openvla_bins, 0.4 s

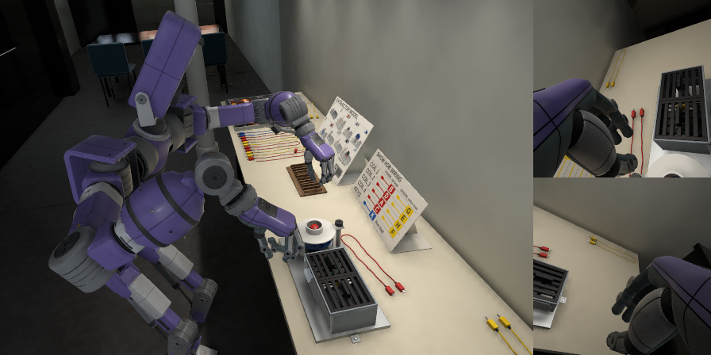R 23 153 771, 6 87 50, 99 1 -13, 20, tips 15 29 124, 24 65 125, 7 64 125, -10 40 66. L 155 4 1150, 6 87 49, -72 -30 63, 19, tips 15 -30 124, 24 -64 125, 6 -64 125, -10 -40 66. Base. Camera 883, -6 -87 -49

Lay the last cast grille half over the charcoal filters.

done
